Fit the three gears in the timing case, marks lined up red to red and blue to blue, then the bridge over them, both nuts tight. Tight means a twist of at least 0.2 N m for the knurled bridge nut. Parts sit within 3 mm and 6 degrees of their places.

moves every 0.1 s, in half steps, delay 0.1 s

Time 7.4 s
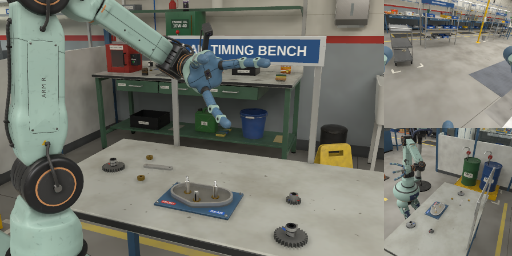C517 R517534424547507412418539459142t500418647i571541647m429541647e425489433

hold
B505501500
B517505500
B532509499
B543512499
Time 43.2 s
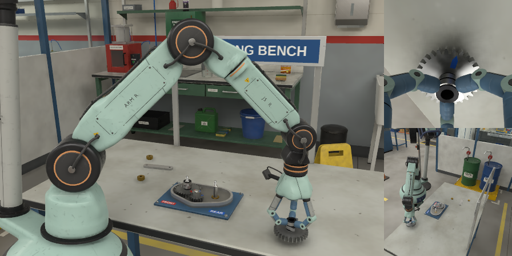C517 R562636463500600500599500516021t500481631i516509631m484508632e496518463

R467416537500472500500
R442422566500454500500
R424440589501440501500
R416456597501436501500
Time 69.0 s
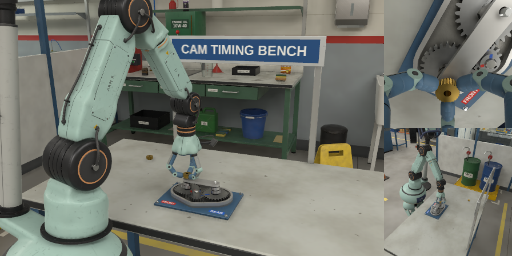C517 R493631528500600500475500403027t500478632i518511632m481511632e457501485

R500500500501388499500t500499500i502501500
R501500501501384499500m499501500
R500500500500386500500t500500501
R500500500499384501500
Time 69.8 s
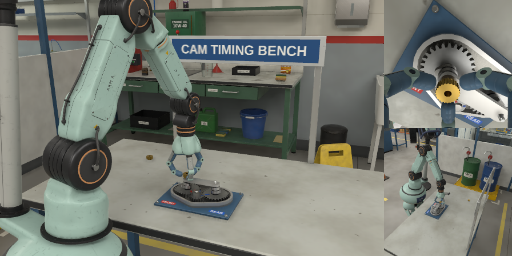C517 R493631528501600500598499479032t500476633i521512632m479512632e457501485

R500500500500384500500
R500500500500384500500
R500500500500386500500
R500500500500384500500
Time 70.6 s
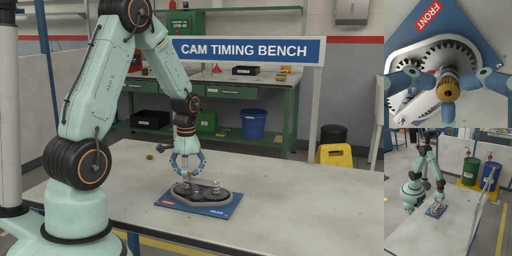C517 R493631528501600501502499600032t500476633i521512632m479512632e457501485

R500500500499386499500
R500500500500386500500
R500500500500384500500
R500500500500384500500
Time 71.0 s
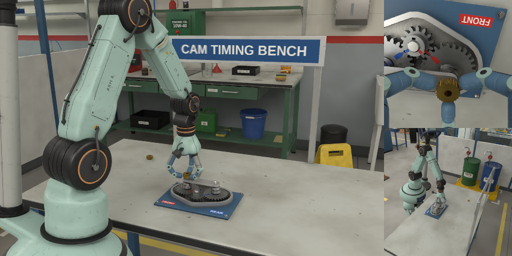C517 R493631528501600501418500557032t500476633i521512632m479512632e457501485

R500500500500384500500
R500500500500386500500
R500500500500386500500
R500500500500394500500
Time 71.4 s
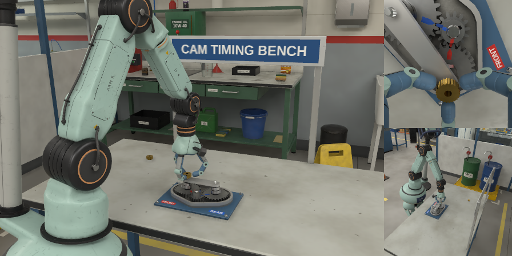C517 R493631528500600501401500484032t500476633i521512632m479512632e457501485

R500500500500434500500
R500500500500476500500
hold
hold
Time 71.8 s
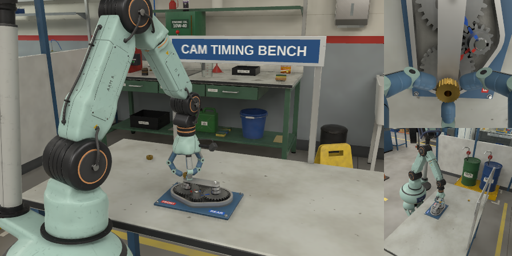C517 R493631528500600500422500437032t500476633i521512632m479512632e457501485

Rt500505500i496498500m504497500
R500500500500502500500
R500500500500504500500t500505500
R500500500500508500500t500501500i496498500m504498500
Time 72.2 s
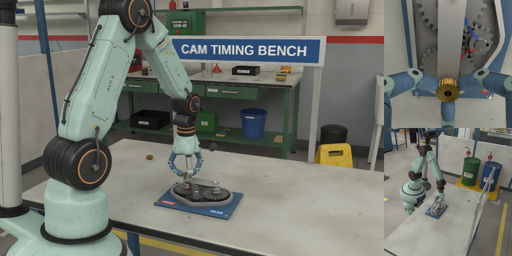C517 R493631528500600500422500438026t500480633i518510632m482510633e457501485

R500500500500518500500t500501498i496498498m504498498
R500500500500532500500t500508494i488493491m512493491
R500500500500566500500t500514490i481489484m519488484
R500500500500598500500t500515490i480489484m520488483
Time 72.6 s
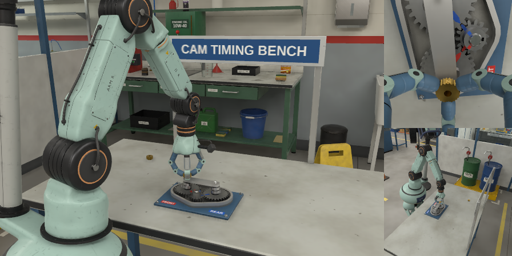C517 R493631528500600500411500455022t500481631i517509632m484510632e457501485

R500498500500612500500t500514491m519488485
R500498500500614500500i481490485
R500498500500618500500i481490486
R500498500500614500500t500513492m518488486
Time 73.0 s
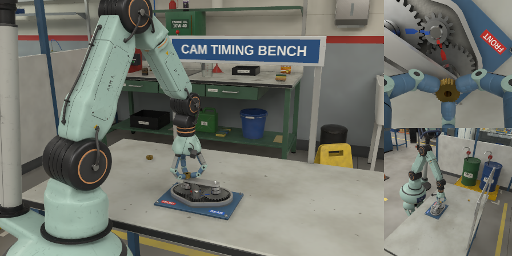C517 R493631528501600501412500548022t500481631i517509631m484510632e457501485

R500498500500616500500
R500498500500614500500i482491487m517489486
R501498499499616501500t500512492i483491487
R501498499499614501500m516489487
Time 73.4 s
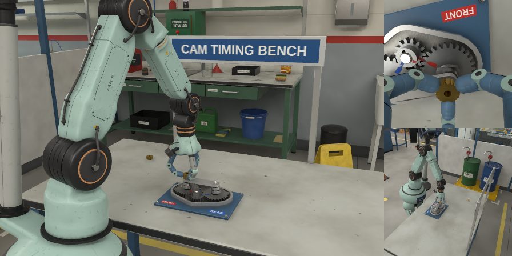C517 R493631528501600500480500598022t500481632i516509632m484510632e457501485

R500498500500616500500t500512493i483491488
R500498500501616499500
R500498500500614500500t500511493i484492488m515489488
R500498500500614500500
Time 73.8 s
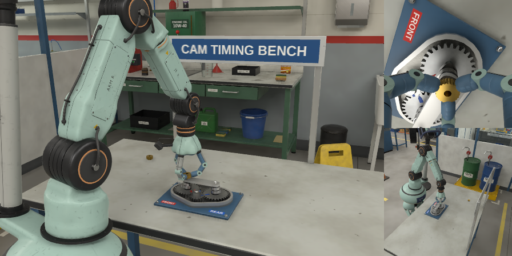C517 R493631528501600500563499578022t500481632i516509632m484510632e457501485

R500498500500616500500
R500498500500616500500i485492489
R500498500500616500500
R500498500501612499500
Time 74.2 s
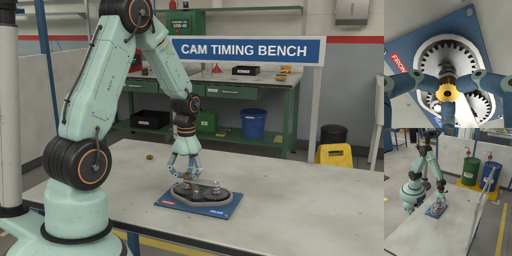C517 R493631528500600500600500500022t500481632i516509632m484509632e457501485

R500498500501614499500
R500498500500614500500
R500498500500616500500
R500498500500616500500
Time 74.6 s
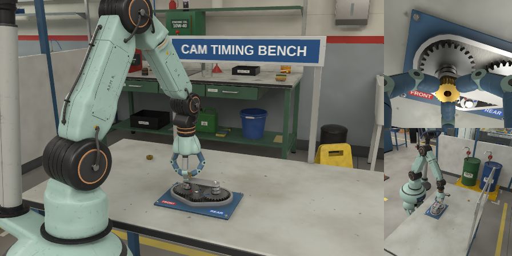C517 R493631528501600500565500424022t500481632i516509632m484509632e457501485

R500498500500614500500
R500498500500614500500
R500498500500614500500
R500498500500608500500
